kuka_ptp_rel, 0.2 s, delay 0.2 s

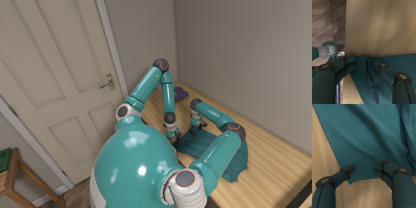R joints 114 16 -82 76 87 -81 -99, 470 133 826, 6 2 -100, -100 -6 -6, 36, tips 0 -27 145, 12 26 146, -12 27 147. L joints 144 48 -147 144 -125 35 132, 315 181 780, 9 2 -100, 99 8 9, 37, tips 0 28 146, 12 -26 147, -12 -27 146. Torso joints 406. Base. Camera -89 -435 1654, 36 72 -59, 84 -52 -12

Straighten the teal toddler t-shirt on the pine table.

R: PTP_REL {A1 -0.89, A2 -3.17, A3 -0.07, A4 -5.41, A5 0.49, A6 -0.26, A7 -1.98}
R: GRIP(36.1)
L: PTP_REL {A1 0.11, A2 0.06, A3 -0.03, A4 0.05, A5 0.05, A6 0.00, A7 -0.05}
L: GRIP(37.2)
